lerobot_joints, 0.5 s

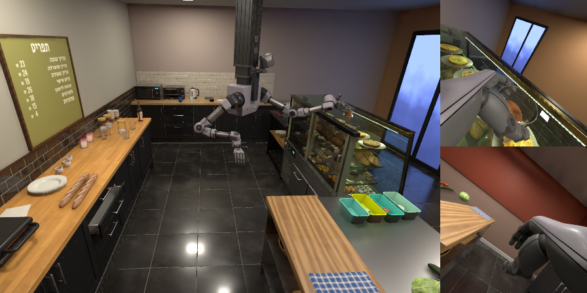R joints -44 34 138 132 70 -95, 289 -410 433, 41 -41 -82, 58 -57 57, 35, tips 15 22 124, 23 71 125, 5 71 125, -13 71 122, -33 72 109. L joints 60 15 54 -37 -64 116, 753 552 766, 84 20 -50, 23 -97 0, 78, tips 15 1 124, 25 -92 125, 5 -93 125, -15 -90 122, -37 -89 109. Torso joints 668. Base. Camera 1203 -1797 1287, -58 71 -39, 77 64 2
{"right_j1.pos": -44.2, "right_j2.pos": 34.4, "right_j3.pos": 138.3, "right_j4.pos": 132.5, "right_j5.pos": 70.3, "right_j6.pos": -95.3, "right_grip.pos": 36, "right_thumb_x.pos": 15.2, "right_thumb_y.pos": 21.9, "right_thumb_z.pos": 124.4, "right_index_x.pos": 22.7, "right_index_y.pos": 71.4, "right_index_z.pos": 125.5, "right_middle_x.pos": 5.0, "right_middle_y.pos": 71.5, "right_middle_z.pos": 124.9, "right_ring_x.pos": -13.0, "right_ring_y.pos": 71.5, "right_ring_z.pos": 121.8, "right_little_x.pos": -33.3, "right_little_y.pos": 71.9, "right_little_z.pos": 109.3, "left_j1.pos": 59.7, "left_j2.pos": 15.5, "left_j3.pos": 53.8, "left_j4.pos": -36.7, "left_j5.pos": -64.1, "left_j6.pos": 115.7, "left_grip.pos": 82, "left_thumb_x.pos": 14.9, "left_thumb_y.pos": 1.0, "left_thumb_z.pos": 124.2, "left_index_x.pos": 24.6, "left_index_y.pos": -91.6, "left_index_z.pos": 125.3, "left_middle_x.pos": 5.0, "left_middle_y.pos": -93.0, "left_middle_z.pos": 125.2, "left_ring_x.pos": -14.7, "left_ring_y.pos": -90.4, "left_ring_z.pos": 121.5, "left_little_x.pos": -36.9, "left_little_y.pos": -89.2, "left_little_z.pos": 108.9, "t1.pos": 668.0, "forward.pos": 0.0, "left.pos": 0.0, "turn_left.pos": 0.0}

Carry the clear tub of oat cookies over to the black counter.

{"right_j1.pos": -44.2, "right_j2.pos": 34.4, "right_j3.pos": 138.3, "right_j4.pos": 132.5, "right_j5.pos": 70.3, "right_j6.pos": -95.3, "right_grip.pos": 36, "right_thumb_x.pos": 15.3, "right_thumb_y.pos": 22.6, "right_thumb_z.pos": 125.0, "right_index_x.pos": 22.5, "right_index_y.pos": 71.7, "right_index_z.pos": 125.2, "right_middle_x.pos": 5.0, "right_middle_y.pos": 70.7, "right_middle_z.pos": 125.3, "right_ring_x.pos": -13.3, "right_ring_y.pos": 71.4, "right_ring_z.pos": 121.8, "right_little_x.pos": -33.4, "right_little_y.pos": 71.7, "right_little_z.pos": 109.3, "left_j1.pos": 55.5, "left_j2.pos": 14.8, "left_j3.pos": 70.5, "left_j4.pos": -34.6, "left_j5.pos": -75.0, "left_j6.pos": 109.1, "left_grip.pos": 66, "left_thumb_x.pos": 16.0, "left_thumb_y.pos": -12.3, "left_thumb_z.pos": 125.1, "left_index_x.pos": 24.6, "left_index_y.pos": -85.6, "left_index_z.pos": 126.3, "left_middle_x.pos": 5.0, "left_middle_y.pos": -89.9, "left_middle_z.pos": 125.2, "left_ring_x.pos": -15.0, "left_ring_y.pos": -88.6, "left_ring_z.pos": 121.6, "left_little_x.pos": -35.9, "left_little_y.pos": -86.2, "left_little_z.pos": 108.9, "t1.pos": 668.0, "forward.pos": 0.0, "left.pos": -0.1, "turn_left.pos": 0.0}
